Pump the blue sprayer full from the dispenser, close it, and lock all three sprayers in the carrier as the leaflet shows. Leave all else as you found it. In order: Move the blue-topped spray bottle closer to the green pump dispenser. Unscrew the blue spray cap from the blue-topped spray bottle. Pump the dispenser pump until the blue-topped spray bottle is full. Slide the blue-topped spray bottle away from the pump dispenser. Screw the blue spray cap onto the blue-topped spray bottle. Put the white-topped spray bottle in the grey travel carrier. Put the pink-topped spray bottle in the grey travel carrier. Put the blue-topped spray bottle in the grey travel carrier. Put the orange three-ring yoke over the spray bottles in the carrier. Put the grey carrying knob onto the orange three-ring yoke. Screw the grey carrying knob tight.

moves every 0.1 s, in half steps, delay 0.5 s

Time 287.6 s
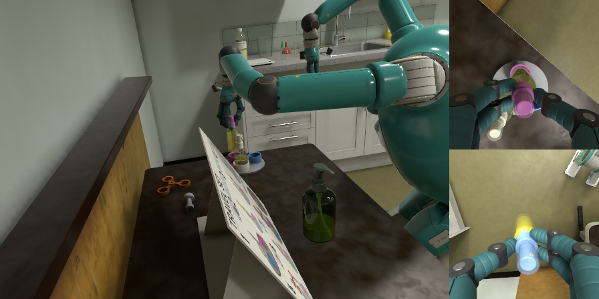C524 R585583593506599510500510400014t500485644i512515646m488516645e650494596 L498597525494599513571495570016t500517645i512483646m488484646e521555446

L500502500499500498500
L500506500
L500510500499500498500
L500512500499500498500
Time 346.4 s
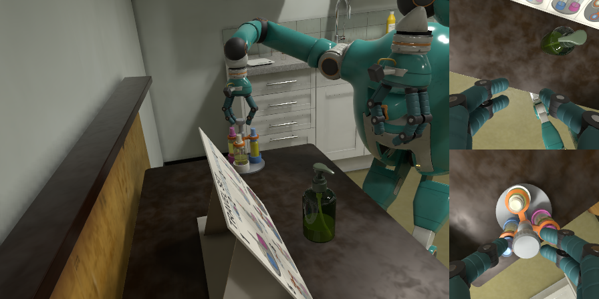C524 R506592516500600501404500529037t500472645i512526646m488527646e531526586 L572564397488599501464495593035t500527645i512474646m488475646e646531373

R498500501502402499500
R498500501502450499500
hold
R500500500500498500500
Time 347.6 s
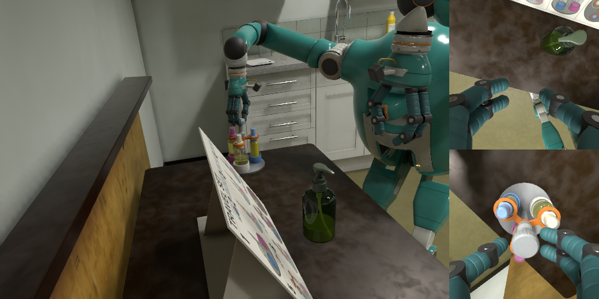C524 R506591517500600500450500413037t500472645i512526646m488527646e531527586 L572564397488599501464495593035t500527645i512474646m488475646e646531373

Rt500497501i500497501m500502501
Rt500510497i500494498m500492498
Rt500523490i500486494m500483493
Rt500527487i500483492m500480492
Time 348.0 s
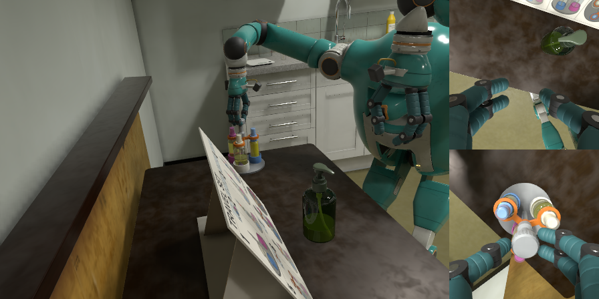C524 R506591517500600500450500413026t500478644i512522646m488522646e531527586 L572564397488599501464495593035t500527645i512474646m488475646e646531373

R500502500500522500500t500522490i500485494m500484494
R502504499498568501500t500523490i500483494m500482494
R502506499498604501500t500523490i500483494m500481493
R502508499497616500500t500526488i500480493m500479492
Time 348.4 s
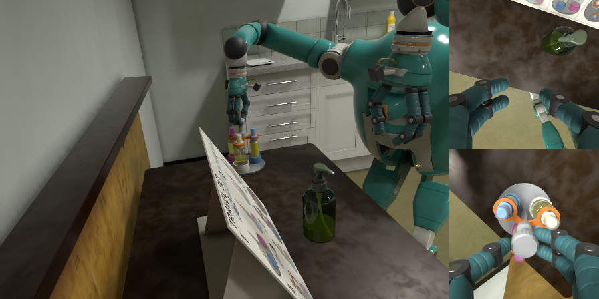C524 R506591517500600500450500413023t500479645i512519646m488520646e531527586 L572564397488599501464495593035t500527645i512474646m488475646e646531373

R499508498497620500500t500529485i500478491m500476490
R499508498497620500500t500531484i500476490m500474490
R500508500498620501500e500496497
R500508500497620500500e500498497
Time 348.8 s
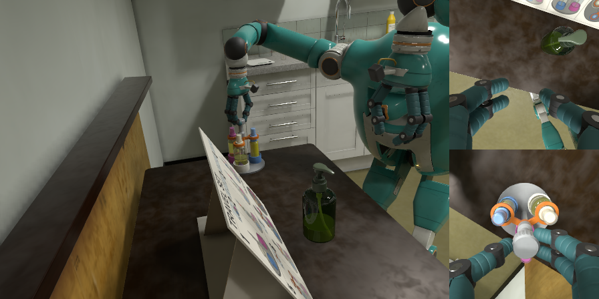C524 R506591516499600500418500443022t500480644i512519646m488520646e531527586 L572564397488599501464495593035t500527645i512474646m488475646e646531373

R500508500497620500500e500496497
R500508500497622500500e500496497
R500508500497620500500e500496497
R500508500497618500500e500496497
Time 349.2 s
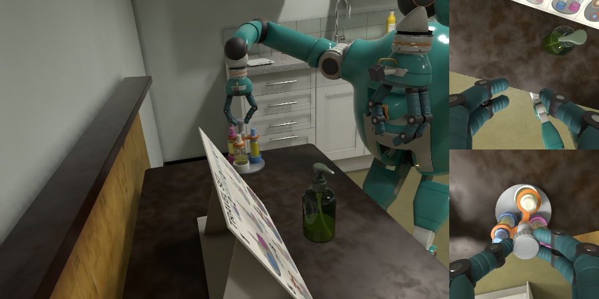C524 R506592516499600500404499527021t500481644i512519646m488520646e531525586 L572564397488599501464495593035t500527645i512474646m488475646e646531373

R500508500497618500500e500496497
R501508502497618500500
R501508502497620500500
R503508500497620500500
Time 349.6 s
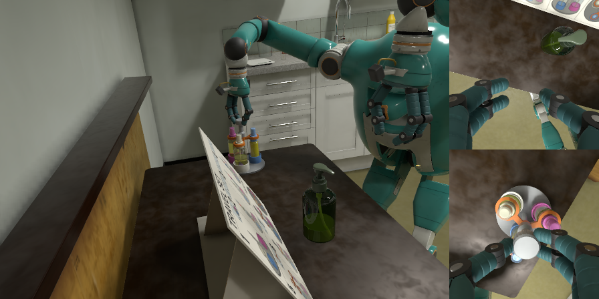C524 R506592516499600500460499592021t500481644i512519646m488520646e532524585 L572564397488599501464495593035t500527645i512474646m488475646e646531373

R503508500497620500500
R503508500496620501500
R502508499497618502500
R502508499498618501500e513462485
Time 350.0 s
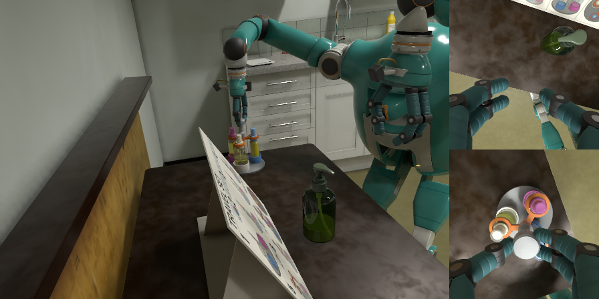C524 R505592516500600501545500589021t500481644i512519646m488520646e532522584 L572564397488599501464495593035t500527645i512474646m488475646e646531373

R502508499497620500500e517456482
R502508499497618502500
R502508499497618502500
R502508499498620501500
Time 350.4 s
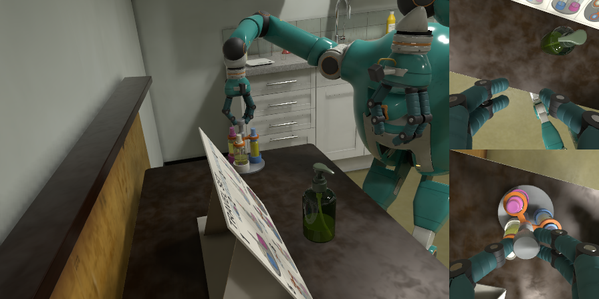C524 R505592516500600501598500522021t500481644i512519646m488520646e534518583 L572564397488599501464495593035t500527645i512474646m488475646e646531373

R502508499498618501500
R500506497498620501500
R500506497498596501500t500518493i500486496m500486496
R500506497498552501500t500502500i500499500m500498500e506488488
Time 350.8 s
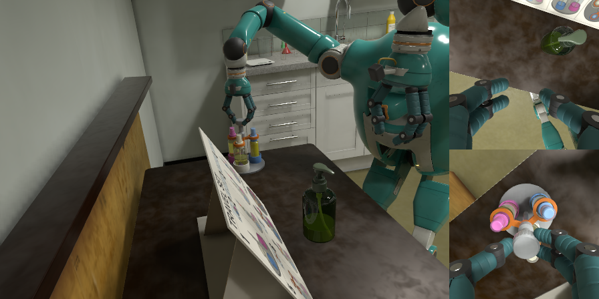C524 R505592517500600501579500439021t500481644i512519646m488520646e538509579 L572564397488599501464495593035t500527645i512474646m488475646e646531373

Rt500499500i500501500m500501500
Rt500498500i500503500m500503500
Rt500498499i500504500m500504500
Rt500496500i500506500m500505500
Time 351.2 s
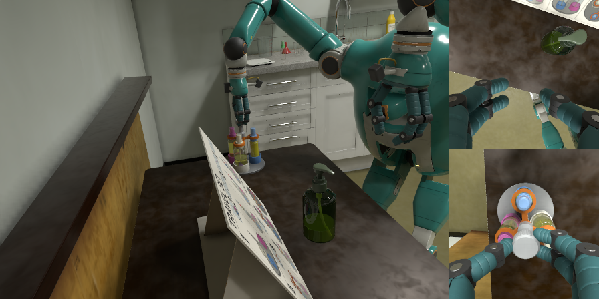C524 R506592517500600501509501400022t500480644i512518646m488520646e542500572 L572564397488599501464495593035t500527645i512474646m488475646e646531373

R500500500t500495500m500505500
Rt500495500
Rt500498500i500502500
Ri500502501
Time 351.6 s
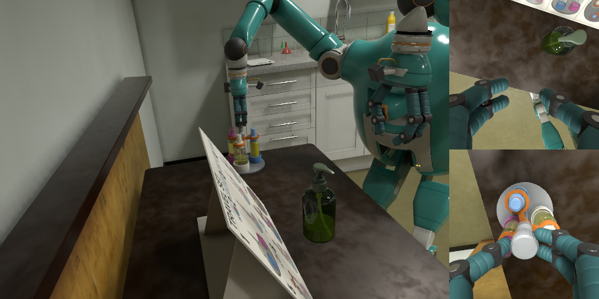C524 R506592517500600501502501400028t500477645i512521646m488522646e542500572 L572564397488599501464495593035t500527645i512474646m488475646e646531373

R500500500500478500500t500500501e489520516
R500500500502432499500
R498500501502396499500
R497500500502386499500
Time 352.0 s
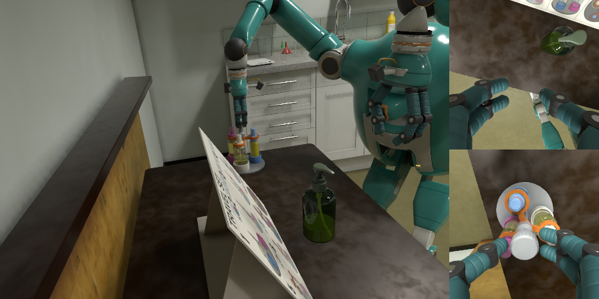C524 R506592517500600501502501400038t500472645i512526646m488527646e542500572 L572564397488599501464495593035t500527645i512474646m488475646e646531373

R499500498503382500500e476552528
R499500498503382500500
R500500500504382499500
R500500500504382499500
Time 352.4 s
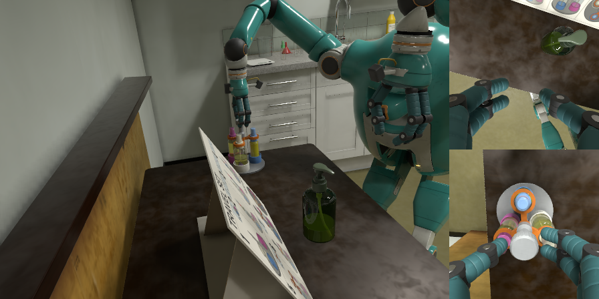C524 R506592517500600500545500410039t500472646i512527647m488527646e539506577 L572564397488599501464495593035t500527645i512474646m488475646e646531373

R499500498502382499500
R500500497502382499500
R502500499503382500500
R502500499503382500500
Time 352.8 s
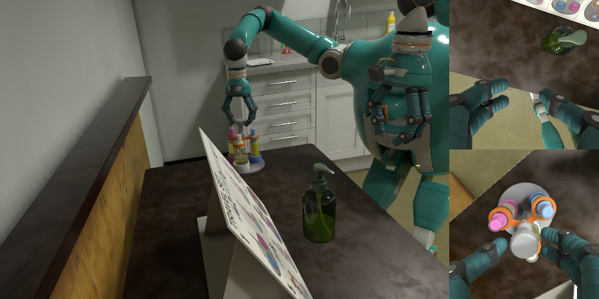C524 R505592516500600501597500478039t500472646i512527647m488527646e535516583 L572564397488599501464495593035t500527645i512474646m488475646e646531373

R502500499502382499500
R500500500502382499500
R501500502504382499500
R503500500503382500500
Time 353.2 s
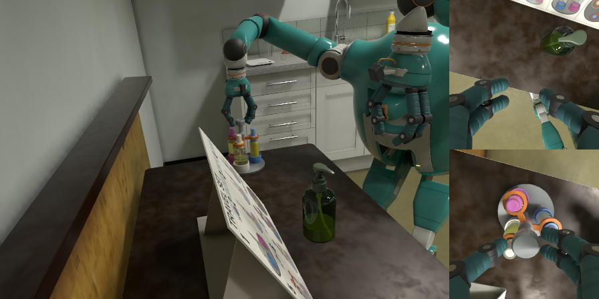C524 R505592516500600500579500561039t500472646i512527647m488527646e532522584 L572564397488599501464495593035t500527645i512474646m488475646e646531373

R503498498502380499500
R503500500502380499500
R501500502502380499500
R501500502502382499500
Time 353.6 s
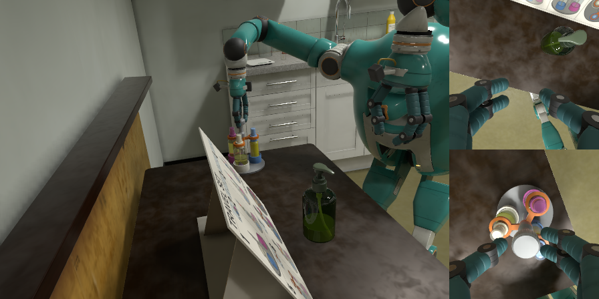C524 R505592516500600501505499600039t500472646i512527647m488527646e532523585 L572564397488599501464495593035t500527645i512474646m488475646e646531373

R500500503503382500500
R500500500503380500500
R500498500504380499500
R500498503503382498500
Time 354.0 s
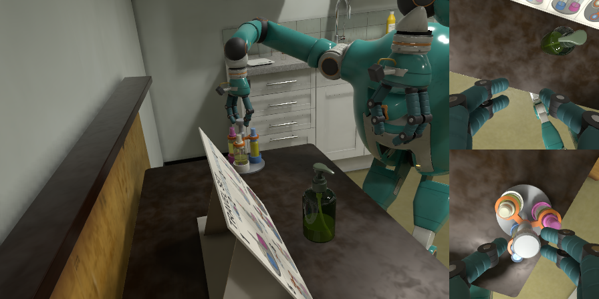C524 R506592516500600500425500567039t500472646i512527647m488527646e531526586 L572564397488599501464495593035t500527645i512474646m488475646e646531373

R498500501502382499500
R498500501502382499500
R498498501502404499500
R500500500500450500500
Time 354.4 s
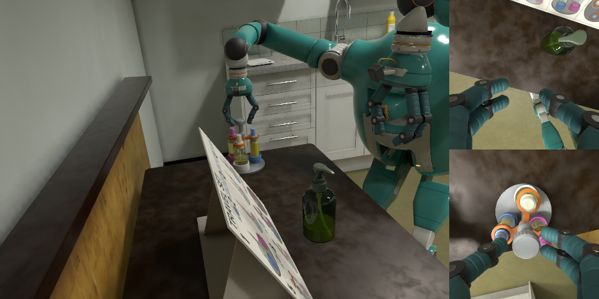C524 R506592516500600501401500485039t500472646i512527647m488527646e531526586 L572564397488599501464495593035t500527645i512474646m488475646e646531373

hold
R500500500500498500500
hold
hold
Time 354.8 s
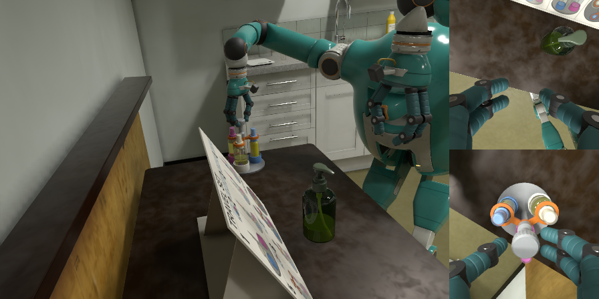C524 R506591517500600501443500418039t500472646i512527647m488527646e531527586 L572564397488599501464495593035t500527645i512474646m488475646e646531373

Rt500502499i500498499m500499500
Rt500509498i500494499m500495499
Rt500503499i500498499m500499500
Rt500509498i500493499m500494499
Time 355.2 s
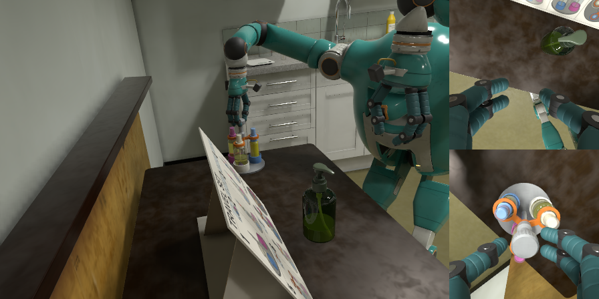C524 R506591516500600500449500414039t500472646i512527647m488527646e531527586 L572564397488599501464495593035t500527645i512474646m488475646e646531373

Rt500503501i500496501m500495501
Rt500500501i500492501m500491501
R500500500t500507498i500496499m500495499
Rt500520491i500487494m500487494
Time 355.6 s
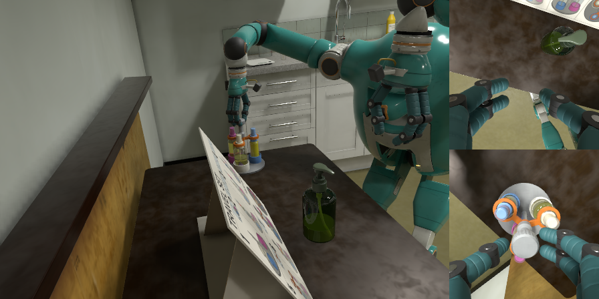C524 R506592516500600500449500414030t500477645i512524646m488524646e531527586 L572564397488599501464495593035t500527645i512474646m488475646e646531373

Rt500532483i500480490m500479490
Rt500529484
R500500500500522500500t500530484i500478491m500476490
R500502500500568500500t500530485
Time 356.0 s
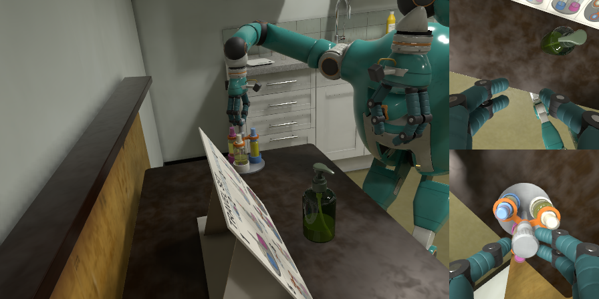C524 R506591516500600500449500414026t500477645i512519647m488521647e531527586 L572564397488599501464495593035t500527645i512474646m488475646e646531373

R500506497498604501500
R499506498498616501500
R500506500497618500500
R500508500497618500500
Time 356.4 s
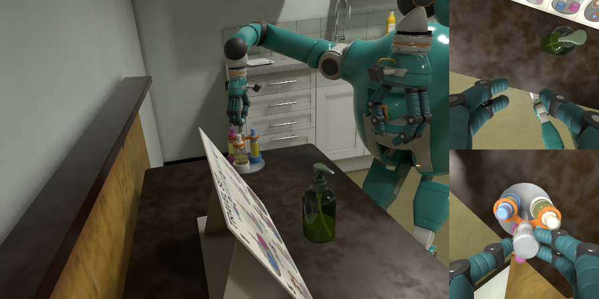C524 R506592517500600500444500417022t500481644i512519645m488520646e531528587 L572564397488599501464495593035t500527645i512474646m488475646e646531373

R500508500498620501500
R500506500498620501500e501492494
R500506500497618500500
R498506501497618500500
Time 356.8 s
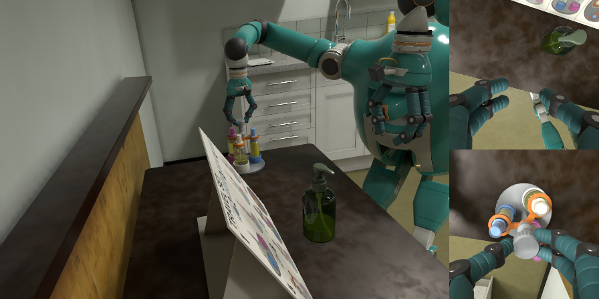C524 R506592516500600500401500484021t500481644i512519645m488520646e531526586 L572564397488599501464495593035t500527645i512474646m488475646e646531373

R498506501497620500500e500496497
R501506502497618500500
R501506502497618500500
R501508502497618500500
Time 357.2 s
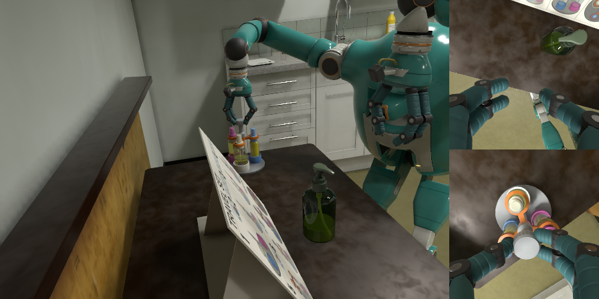C524 R506592516499600500424499566021t500481643i512519645m488521646e532525585 L572564396488599501464495593035t500527645i512474646m488475646e646531373

R501508502497620500500
R501506502497620500500e500496497
R501506502497618500500
R503506500497618500500
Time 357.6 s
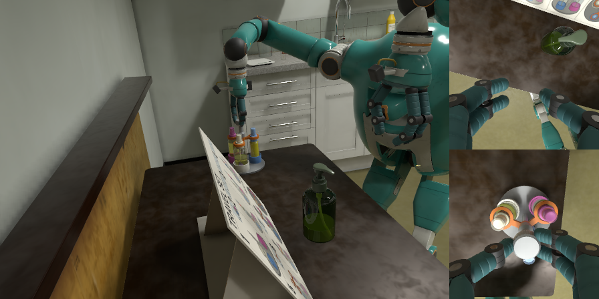C524 R505592516499600500502500600022t500481644i512519645m488520645e532523585 L572564397488599501464495593035t500527645i512474646m488475646e646531373

R503506500497618500500
R503506500498618501500
R503506500498616501500
R502506499497618502500
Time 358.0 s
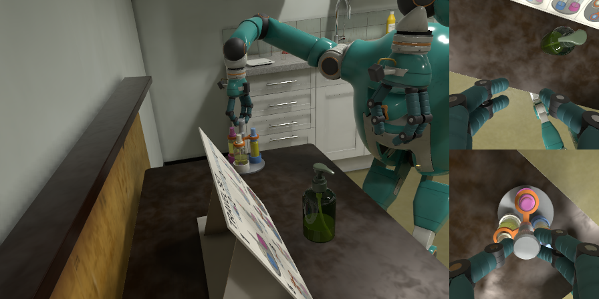C524 R505592516500600501579500561022t500481644i512519645m488520645e532522584 L572564397488599501464495593035t500527645i512474646m488475646e646531373

R502506499497618502500
R502506499498618501500
R502506499497618500500
R502506499497620502500
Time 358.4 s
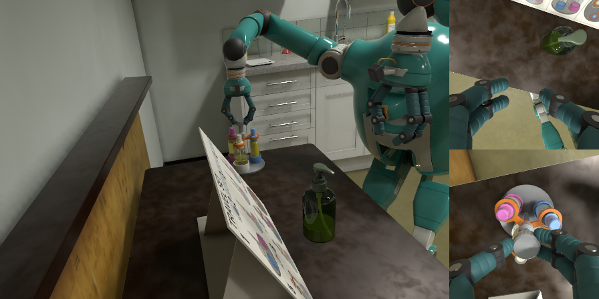C524 R505592517500600501598500479022t500481644i512519645m488520645e534516582 L572564397488599501464495593035t500527645i512474646m488475646e646531373

R500506497498596501500t500517493i500488496m500486496
R500504497500550500500t500502500i500499500m500498500
R499504498500514500500t500499500i500501500m500501500
Rt500498500i500503500m500503500
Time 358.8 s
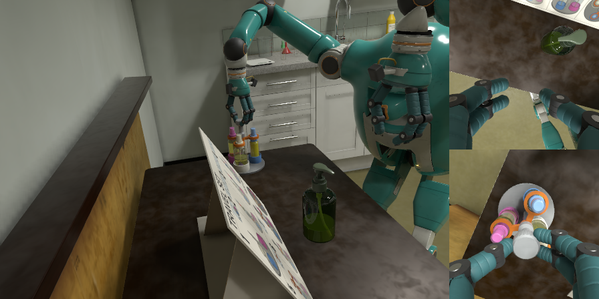C524 R506592517500600501546500411022t500481644i512519645m488520645e538507578 L572564397488599501464495593035t500527645i512474646m488475646e646531373

R499504498500500500500t500498499i500504500m500504500
hold
Rt500499500
Rt500499500
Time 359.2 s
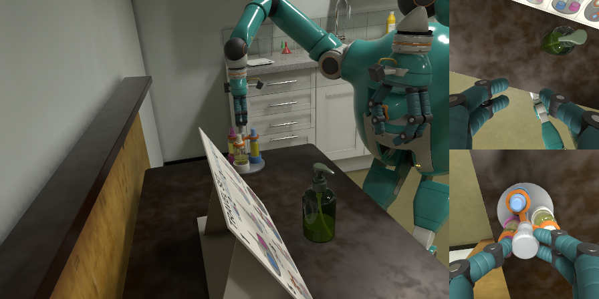C524 R506592517500600501503501400025t500478645i512519645m488521646e541502574 L572564397488599501464495593035t500527645i512474646m488475646e646531373

R500500500500478500500
R498500501500432500500
R498500501502396499500
R498500501502384499500t500499500i500502500m500501500
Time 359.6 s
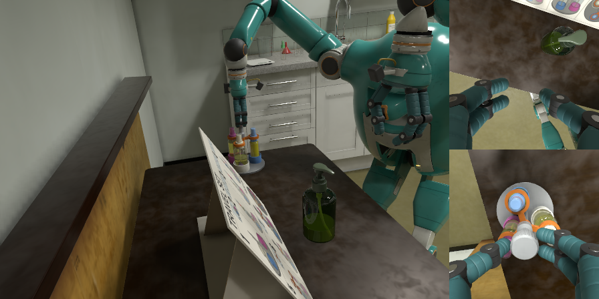C524 R506593517500600501503501400030t500476644i512523645m488524646e541502574 L572564397488599501464495593035t500527645i512474646m488475646e646531373

R500500500503382500500t500498501i500503501m500502501
R500500497503382500500t500497501i500503501
R499500498504382499500
R499500498504382499500i500502501m500501500
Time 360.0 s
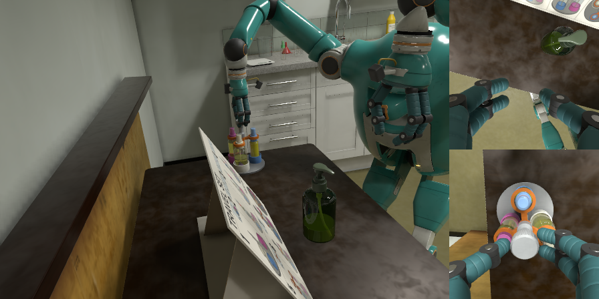C524 R505593517500600500545500411031t500475644i512523645m488525646e539507578 L572564397488599501464495593035t500527645i512474646m488475646e646531373

R500500500502382499500
R502500499502384499500
R502500499503382500500
R502500499504380499500
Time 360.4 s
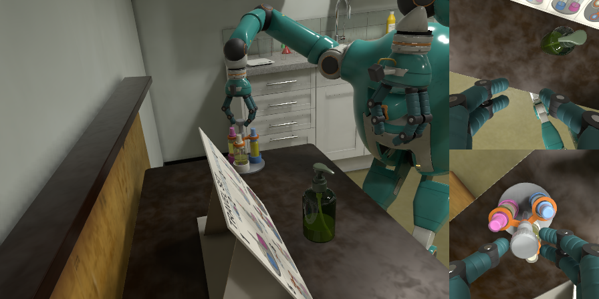C524 R505592516500600500598500478036t500473645i512526646m488526647e535516582 L572564397488599501464495593035t500527645i512474646m488475646e646531373

R502500499502382499500
R502500499502382499500
R502500499502382499500
R503500500503380500500
